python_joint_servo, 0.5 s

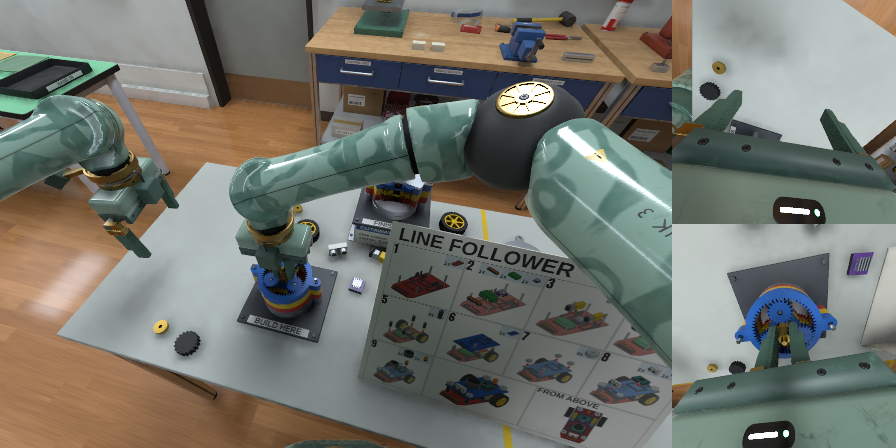R joints 100 -9 -114 78 122 -79 117, 419 98 101, -1 0 -100, -18 -98 0, 15. L joints 73 58 -67 97 115 -114 -20, 490 341 148, 1 0 -100, 100 -6 1, 110. Torso joints 335. Base. Head 0 50. Camera 144 0 567, 64 0 -77, 0 -100 0
right.servo_j([1.749, -0.164, -1.992, 1.361, 2.123, -1.377, 2.049])
right.gripper.move(0.015)
left.servo_j([1.268, 1.009, -1.176, 1.701, 2.006, -1.982, -0.340])
left.gripper.move(0.110)
torso.move(0.335)
base.move(0.000, 0.000, 0.000)
head.move(0.002, 0.872)

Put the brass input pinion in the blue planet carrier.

right.servo_j([1.747, -0.165, -1.992, 1.359, 2.123, -1.377, 2.049])
right.gripper.move(0.030)
head.move(-0.001, 0.875)
